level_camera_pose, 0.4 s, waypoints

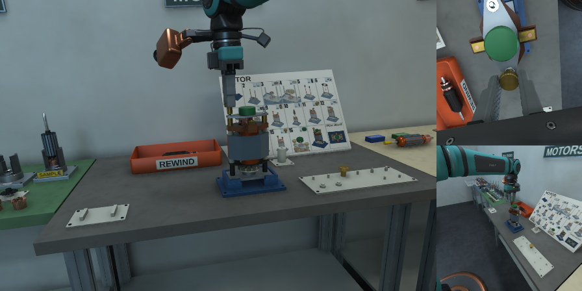R 21 90 683, 0 100 0, 17 0 -98, 23. Base. Camera 313, -2 28 96, 100 6 0
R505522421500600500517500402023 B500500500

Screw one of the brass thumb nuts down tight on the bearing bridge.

R505523421500600500422500437012
